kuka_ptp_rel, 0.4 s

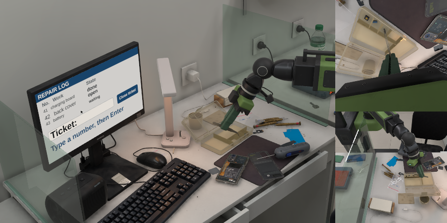R joints 57 43 8 -61 -24, 454 -559 66, 37 -34 -86, 59 81 -7, 3. Torso joints 547. Camera 1571 524 1010, -54 -68 -49, -76 65 -5

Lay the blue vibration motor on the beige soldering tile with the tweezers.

PTP_REL {A1 1.00, A2 -6.4, A3 6.64, A4 -2.38, A5 -21.78}
GRIP(4.2)
